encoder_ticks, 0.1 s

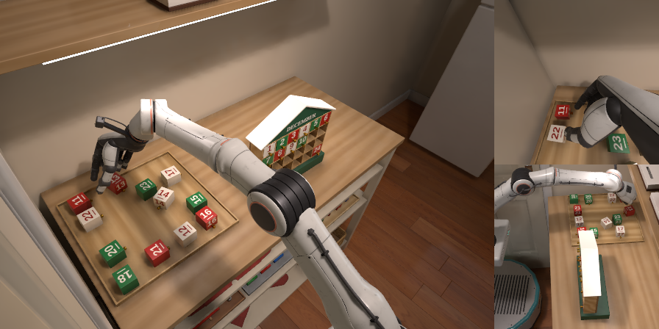R joints -10 49 52 15 57 -2, 841 289 118, -18 59 -79, 97 -2 -23, 32, tips 21 30 177, 21 103 178, 9 62 105, -14 57 94, -30 56 85. Torso joints 448. Base. Camera 89 345 852, 55 -44 -71, -58 -81 6
1934,2603,2640,2213,2701,2028,32,21,30,177,21,103,178,9,62,105,-14,57,94,-30,56,85,448,0,0,2048

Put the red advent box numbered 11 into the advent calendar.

1918,2675,2567,2286,2634,1869,32,22,29,176,21,103,178,9,62,105,-14,58,94,-30,56,85,448,0,0,2048
